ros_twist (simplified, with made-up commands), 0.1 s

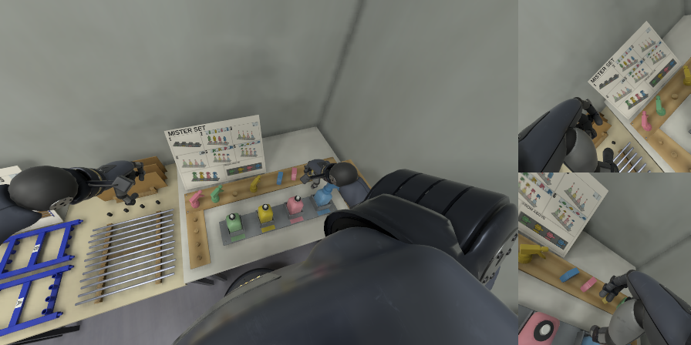R 335 -416 189, 1 -1 -100, 93 -38 2, 47, tips 14 16 125, 23 77 126, 6 77 125, -10 40 62, -21 39 57. L 500 120 361, 0 0 -100, -88 48 0, 24, tips 16 -20 106, 17 -74 107, 6 -44 74, -10 -40 66, -21 -39 59. Base. Head -31 56. Camera 111 -37 817, 48 -29 -83, -52 -85 0

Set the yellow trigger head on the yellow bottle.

right_twist: {linear: {x: 0.138, y: 0.137, z: -0.064}, angular: {x: -0.04, y: 0.02, z: 0.69}}
right_gripper: {position: 0.047}
right_thumb: {thumb_x: 0.000, thumb_y: 0.000, thumb_z: 0.000}
right_index: {index_x: 0.000, index_y: 0.000, index_z: 0.000}
right_middle: {middle_x: 0.000, middle_y: 0.000, middle_z: 0.000}
right_ring: {ring_x: 0.000, ring_y: 0.000, ring_z: 0.000}
right_little: {little_x: -0.004, little_y: 0.001, little_z: 0.010}
left_twist: {linear: {x: 0.000, y: 0.000, z: 0.000}, angular: {x: 0.00, y: 0.00, z: 0.00}}
left_gripper: {position: 0.024}
left_thumb: {thumb_x: 0.000, thumb_y: 0.000, thumb_z: 0.000}
left_index: {index_x: 0.000, index_y: 0.000, index_z: 0.000}
left_middle: {middle_x: 0.000, middle_y: 0.000, middle_z: 0.000}
left_ring: {ring_x: 0.000, ring_y: 0.000, ring_z: 0.000}
left_little: {little_x: 0.000, little_y: 0.000, little_z: 0.000}
cmd_vel: {linear: {x: 0.000, y: 0.000}, angular: {z: 0.00}}
head: {pan: 0.00, tilt: 0.00}
